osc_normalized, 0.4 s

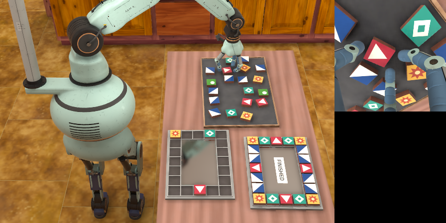R 213 -567 795, 1 -2 -100, 22 -98 2, 50, tips 0 -53 146, 20 11 146, -20 11 147. Base. Camera -1450 -435 2104, 72 7 -69, 6 -100 -4

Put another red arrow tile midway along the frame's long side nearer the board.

[0.002, -0.001, -0.037, 0.000, 0.000, 0.000, 0.30, 0.000, 0.000, 0.000, 0.000, 0.000, 0.000, 0.000, 0.000, 0.000, 0.000, 0.000, 0.000]
